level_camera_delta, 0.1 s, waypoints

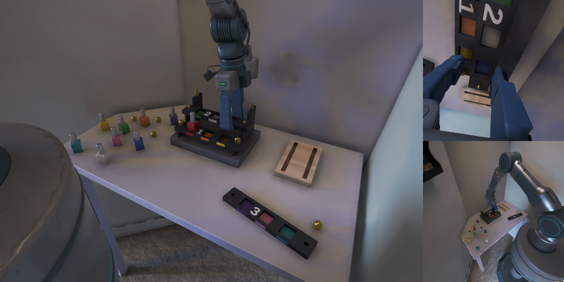R 72 378 638, 12 99 -7, 50 0 87, 56. Camera 475, -1 59 81, 100 1 0

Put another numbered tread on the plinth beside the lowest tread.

R500500500500499500504
